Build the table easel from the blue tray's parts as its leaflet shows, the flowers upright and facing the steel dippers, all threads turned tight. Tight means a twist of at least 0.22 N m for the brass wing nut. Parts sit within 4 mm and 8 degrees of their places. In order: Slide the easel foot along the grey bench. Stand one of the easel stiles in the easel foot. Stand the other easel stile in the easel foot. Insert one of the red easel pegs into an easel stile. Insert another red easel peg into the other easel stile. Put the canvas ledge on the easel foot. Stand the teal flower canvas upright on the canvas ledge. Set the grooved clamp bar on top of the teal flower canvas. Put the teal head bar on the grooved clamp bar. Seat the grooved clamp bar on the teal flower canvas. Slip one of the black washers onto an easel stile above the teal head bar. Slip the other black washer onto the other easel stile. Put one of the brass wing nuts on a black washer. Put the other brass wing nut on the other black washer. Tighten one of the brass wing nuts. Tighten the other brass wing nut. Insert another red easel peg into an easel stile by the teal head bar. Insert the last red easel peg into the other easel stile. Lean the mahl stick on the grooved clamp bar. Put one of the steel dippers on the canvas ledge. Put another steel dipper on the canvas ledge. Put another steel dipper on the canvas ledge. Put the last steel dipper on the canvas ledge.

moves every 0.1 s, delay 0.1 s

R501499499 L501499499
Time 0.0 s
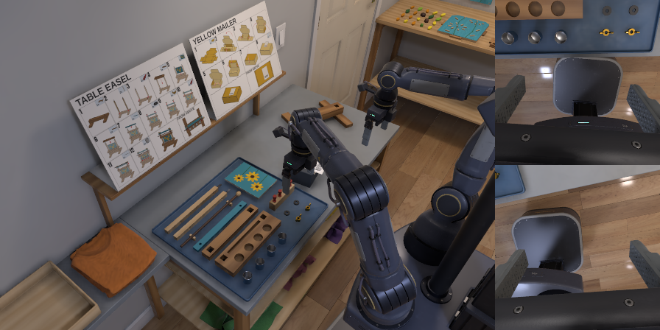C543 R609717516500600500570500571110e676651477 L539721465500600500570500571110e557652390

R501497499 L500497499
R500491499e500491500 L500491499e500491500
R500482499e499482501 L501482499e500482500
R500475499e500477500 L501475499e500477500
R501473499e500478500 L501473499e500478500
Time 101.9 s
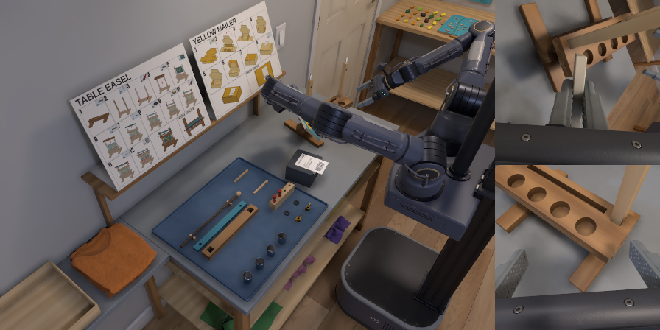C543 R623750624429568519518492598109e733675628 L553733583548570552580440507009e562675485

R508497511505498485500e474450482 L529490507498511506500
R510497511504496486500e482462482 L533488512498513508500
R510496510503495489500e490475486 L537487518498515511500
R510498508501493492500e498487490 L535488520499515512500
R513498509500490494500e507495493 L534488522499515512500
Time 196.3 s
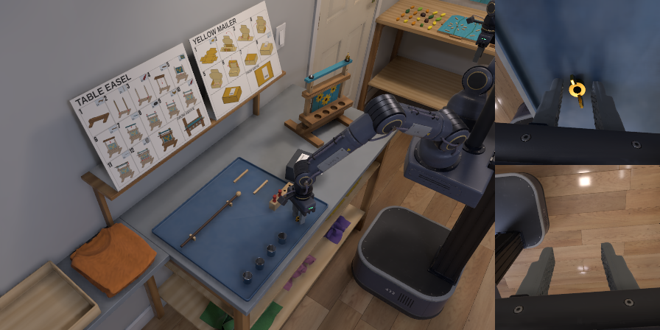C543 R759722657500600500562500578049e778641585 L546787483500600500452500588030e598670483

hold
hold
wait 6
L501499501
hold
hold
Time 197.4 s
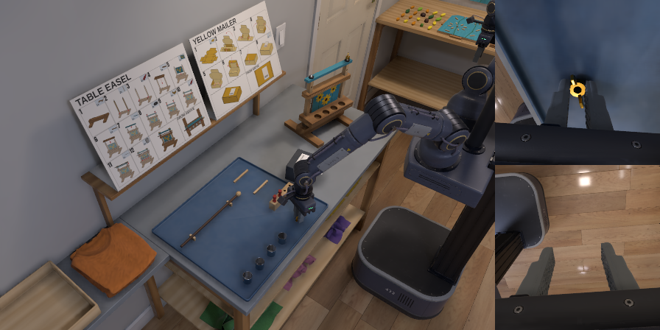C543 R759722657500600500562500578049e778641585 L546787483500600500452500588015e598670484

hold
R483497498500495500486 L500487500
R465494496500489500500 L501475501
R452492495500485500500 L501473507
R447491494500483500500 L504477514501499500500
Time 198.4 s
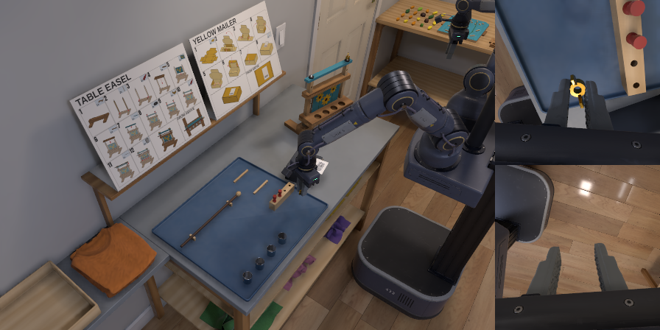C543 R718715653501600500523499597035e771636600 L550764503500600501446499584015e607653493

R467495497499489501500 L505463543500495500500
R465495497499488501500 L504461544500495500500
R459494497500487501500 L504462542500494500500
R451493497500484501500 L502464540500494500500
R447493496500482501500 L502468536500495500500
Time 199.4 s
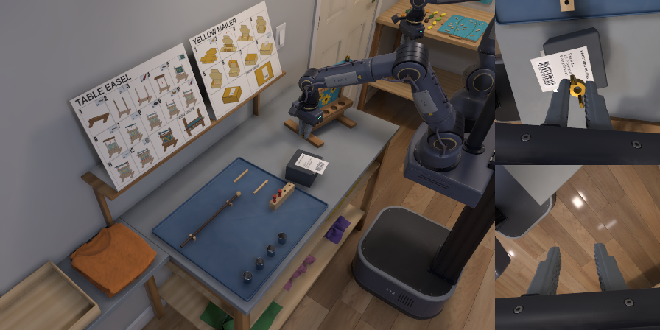C543 R667709649500600500466501594035e736629619 L553732542499600500431499573015e616642507

R445491493500483501500 L504470548499494500500
R445491493500483501500 L506472550499494500500
R446491492501483501500e453506503 L507474550500494500500
R445491491501482501500e451509501 L509476552501494500500
R444491490501482501500 L510477553501495500500
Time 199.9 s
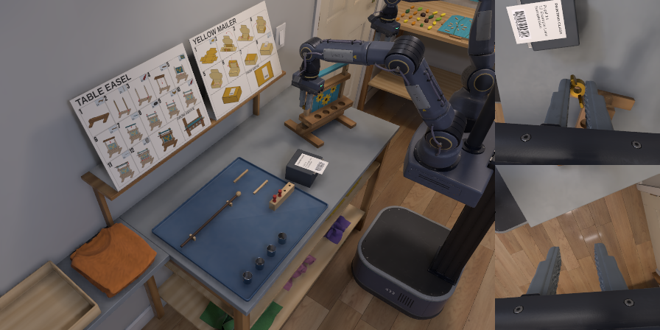C543 R637704646500600500439500579035e711632622 L555718568499600499423500564015e615643519

R446492491501483501500 L510479553501495500500
R449492491501484500500 L511480554501495500500
R459494493501487500500 L511484552501495500500
R470497494500489501500 L512486549501495500500
R479498495500490501500 L511490541501495500500
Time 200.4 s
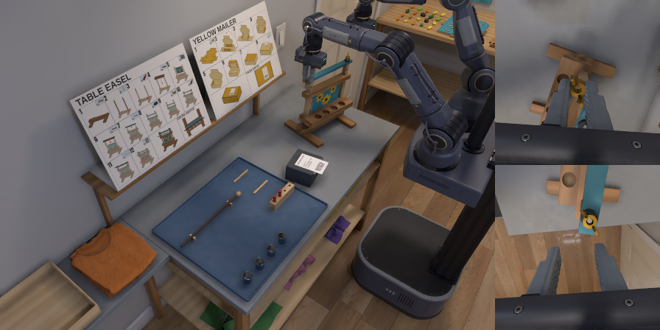C543 R613701642500600501420499560035e690641623 L561708596499600500418499557015e613648537

R486500497500492501500 L508494529501496500500
R493500498 L504497515
L502499505501499500500
R501499499
hold
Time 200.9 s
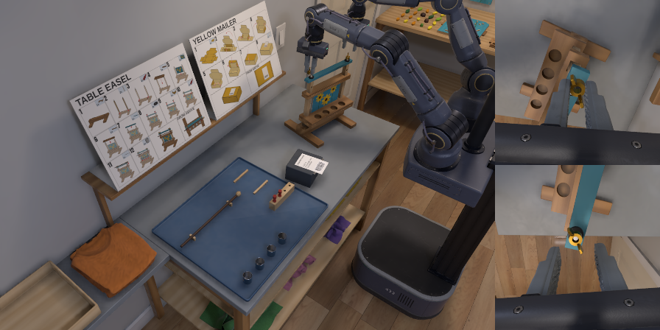C543 R609701641499600501416499554035e686643623 L563707604499600502416499553015e613650543

R501501499 L502500500
R502507499500499499500 L507503504499499500500
R502513498 L511506509499498500500
R502516499 L509509508
R502514500 L505508503
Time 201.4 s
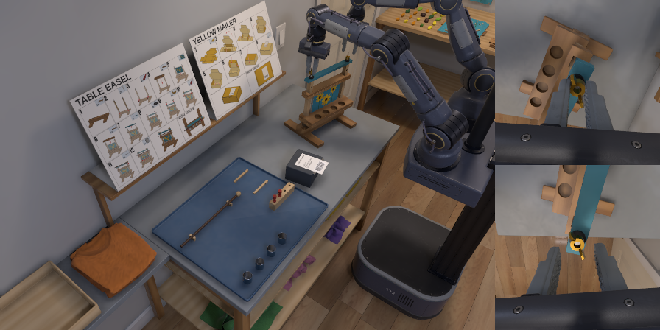C543 R609706641500600501415500553035e686643623 L566710607499600501415499552015e614650544

R501513499 L502505499
R501512499
R501508500
hold
hold
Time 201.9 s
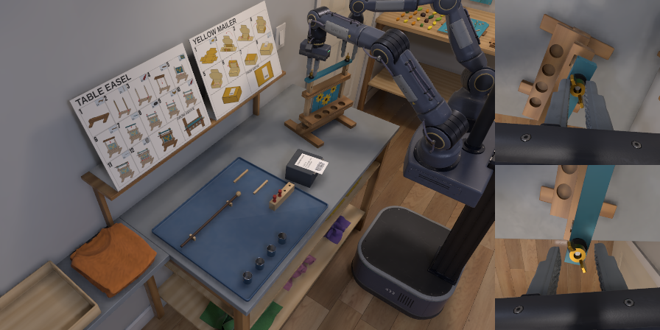C543 R609711641500600501415500553035e685644624 L566711607499600501415499552015e614650544

hold
hold
hold
R501499499
hold
hold
R501499499499500500473
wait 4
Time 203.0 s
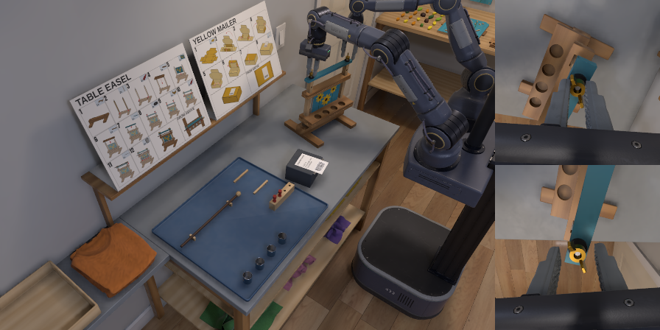C543 R609711641500600500415500553033e685644624 L566711607499600501415499552015e614650544

hold
hold
hold
R501499500500505500500 L501500499500505500500
R501499500500514500500 L501500499500514500500
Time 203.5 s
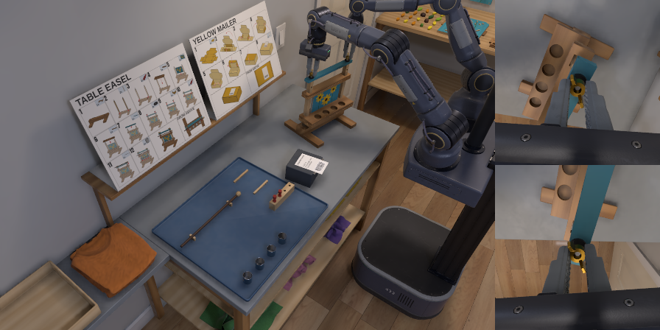C543 R609711641500600500417500555015e685644624 L566711607499600501416499554015e614650544

R501499500500528500500 L501500499500528500500e493506498
R501500499501544500500 L501500499500544500500
R501500499501554500500 L501500499500554500500
R501500499500556500500 L501500500499557500500
R501500500499557500500 L501500500499557501500
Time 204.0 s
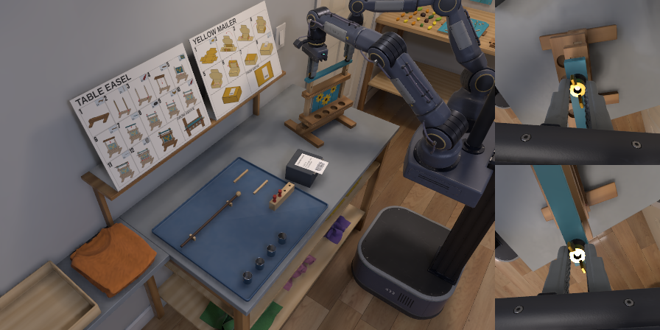C543 R609711641500600500478500598015e684643619 L566711607500600501477499597015e611652542

R501500501500558500500 L501500500500557500500
R501500500500557500500 L501500499500557500500
R501500500500558500500 L500500499500558500500
R502500500500557500500e494499486 L501500500500558501500e491508497
R502500500500556500500 L501500500500557501500
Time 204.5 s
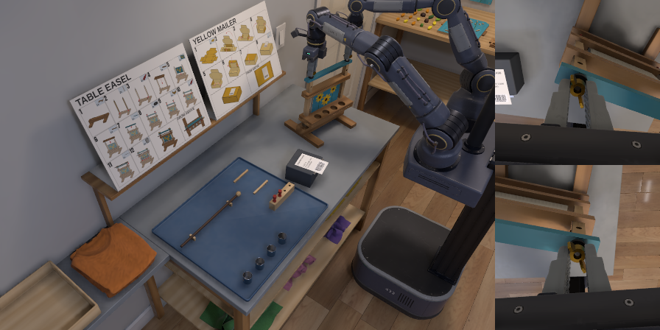C543 R609711641500600499573500568015e682642614 L565711607499600501572500569015e608655540

R502500499500557500500 L501500500500557500500
R502499499500557500500 L501500500500557500500
R501499500500555500500 L502500500500555500500
R501500500500554500500 L502500500500553501500
R502499499500545500531 L502500500500545501531
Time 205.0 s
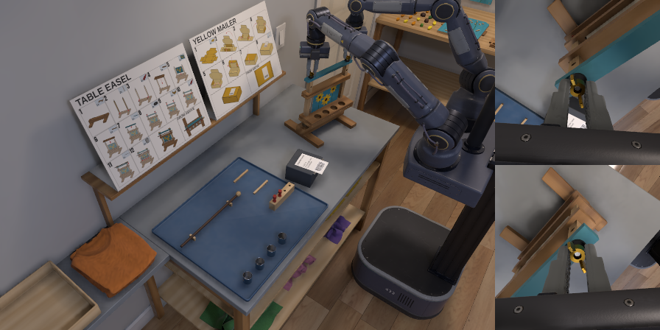C543 R609711641500600499597500475015e679643607 L565711607499600501597501477015e605657539

R502499499500531500500 L501500500500531500500
R502499500500511500500 L501500500500511500500
R501499500500493500500 L501500500500493500500
R502499500501473500500 L502499500500474500500
R501500500500456500500 L502499499500457500500e501499502
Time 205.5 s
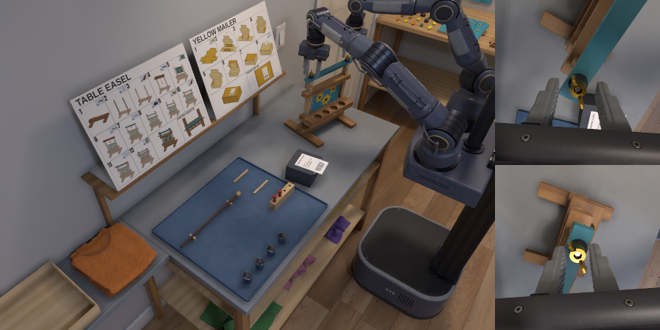C543 R609711641500600500594500466039e680642607 L565711607500600501594501467046e605657539

R501500500500447500500 L501499499500446500500
R501499500500444500500 L500499499500443500500
R502499499500443500500 L501499500501443500500
R502499500500442500500 L502499499501442500500
R501499500500443500500 L502499499500443499500
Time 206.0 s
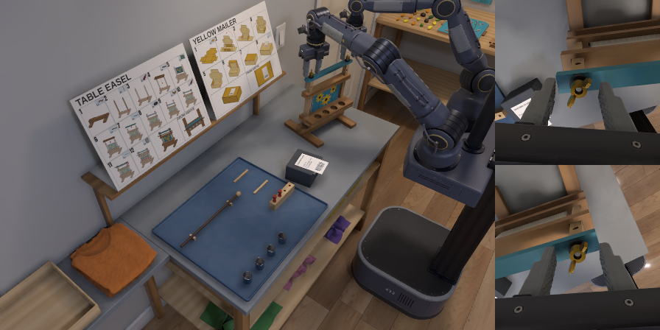C543 R609711641500600499579501561046e682642614 L565711607499600501579500562046e608655540

R501499500501443500500e500503509 L502499500500443499500
R501500499501444500500 L502499500500444500500
R501500499500442500500 L502499499500442500500
R501499499500442499500 L501499499500442500500e503498503
R501499500500442500500 L501500500501442500500
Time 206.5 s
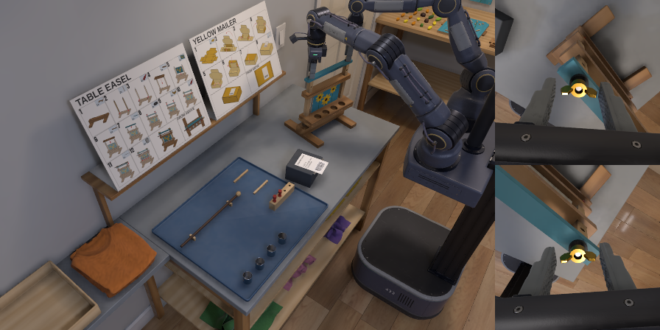C543 R609711641501600500489500599046e684643619 L566711607500600500487500599046e611652542

R501500499500444500463 L501500499501444500463
R502500500500447500500 L502499499500447500500
R501499499500457500500 L502498500500456500500
R501499499500470500500 L502499501500470500500
R501499499500483500500 L501499500500483500500
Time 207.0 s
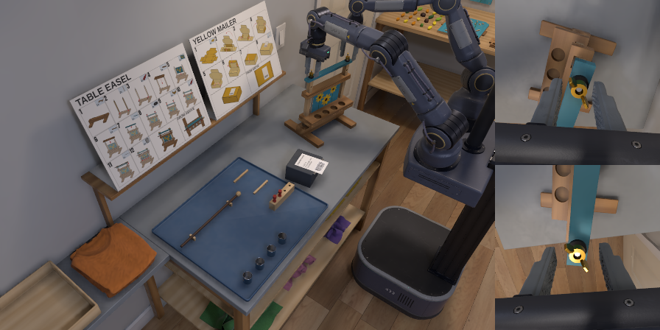C543 R609711641501600500419500558031e685644624 L566711607499600500418499557018e614651544

R501499500500493500500
R501499500
L501500499500500500500
R502499499500500500493 L501500499500500500494
hold
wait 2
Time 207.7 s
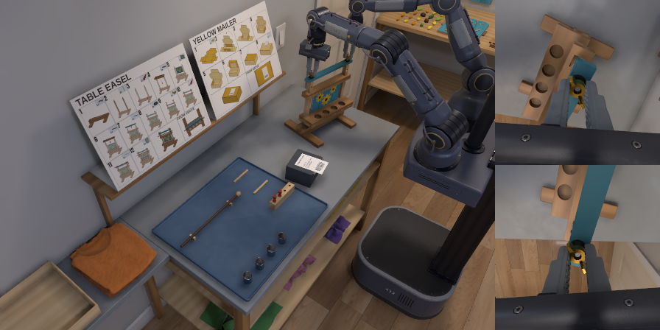C543 R609711641501600500415500553015e685644624 L566711607500600500415499552015e614651544

R501499500500510500500 L501500499500509500500
R501499500500521500500 L501500499500521500500
R501499499500537500500 L501500499500537500500
R501499499500549500500 L501500499500550500500
R501499499500555500500 L501500499500556500500
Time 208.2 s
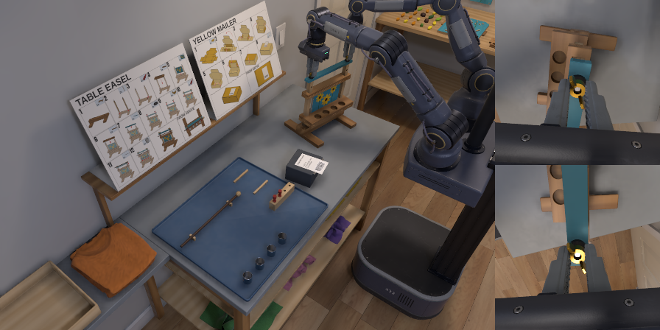C543 R609711641500600500449500586015e685643622 L566711607500600500448499586015e612651543

R501499500500558500500 L501500499500558500500e491508496
R501499500500557500500 L501500500500556501500
R501499500500557500500 L501500500500556501500
R501499500501556500500e494499485 L501500500500557500500
R502499500500557500500 L501500499500558500500
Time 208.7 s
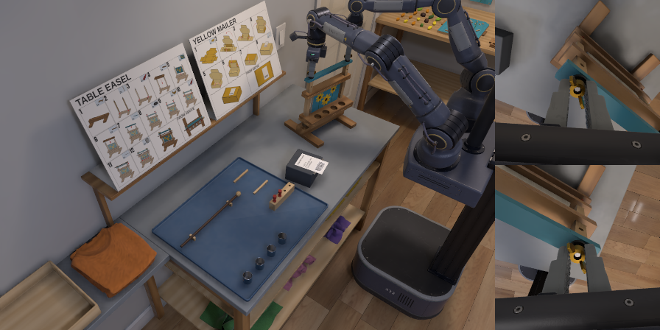C543 R609711641500600500549500587015e682642615 L565711607499600501548500588015e609654541

R502499499500557500500 L501500499500557500500
R502499499500558500500 L501500500500558501500
R502499499500557500500 L501500501500557501500e492509499
R502499500500558500500 L501500500500558500500
R502499500500555500500 L501500500500555500500
